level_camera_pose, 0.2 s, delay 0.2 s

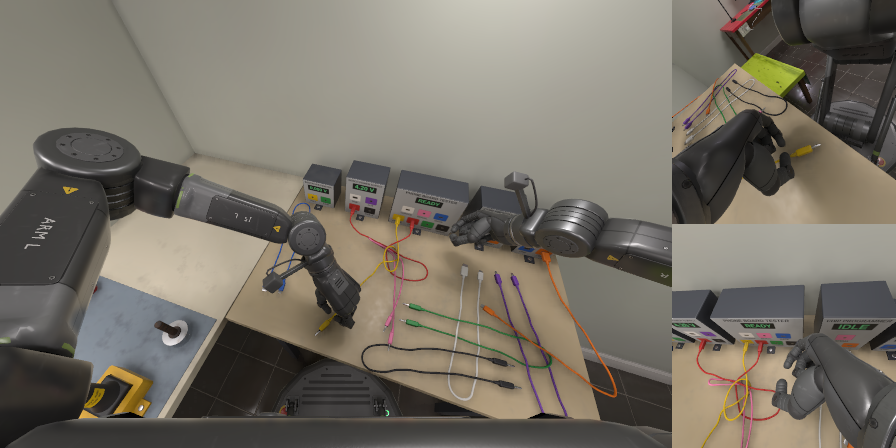R 272 472 330, -67 74 5, 44 34 83, 8, tips 17 30 107, 18 64 108, 6 44 74, -10 40 66, -22 39 59. L -8 557 170, -12 99 -8, -79 -5 61, 2, tips 17 -34 106, 19 -59 108, 6 -43 74, -10 -41 64, -21 -39 58. Base. Head 0 50. Camera 1384, 0 79 61, 100 0 0
R568618333433574505544534583008t500500500i500500500m500500500r500500500l500500500 L498639293488599492421495561002t500500500i500500500m500500500r500500500l500500500 B500500500 E500500

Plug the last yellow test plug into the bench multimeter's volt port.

Rr500500499l501500499 L497644293487599494427495568003t500501500i501500500r500501502l500500501
